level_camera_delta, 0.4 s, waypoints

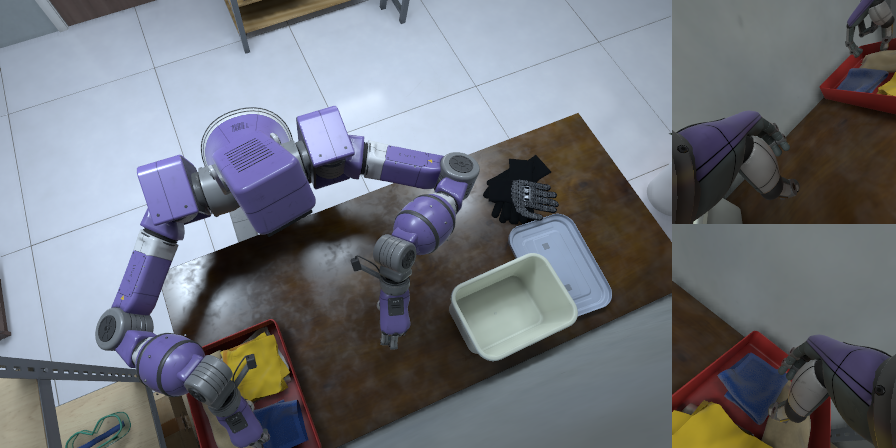R -185 1084 -70, 0 100 0, 46 0 -89, 45, tips 15 17 125, 24 77 126, 7 77 126, -10 40 66. L 115 1056 138, 1 99 -10, -8 10 99, 44, tips 15 -17 124, 24 -76 125, 7 -76 125, -10 -40 66. Base. Camera 1200, 0 94 35, 100 0 0

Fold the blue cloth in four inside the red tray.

R574549488501509495501t500500500i500499500m500500500r500500500 L500500500500500500501t500500500i500500500m500500500r500500500 B500500500
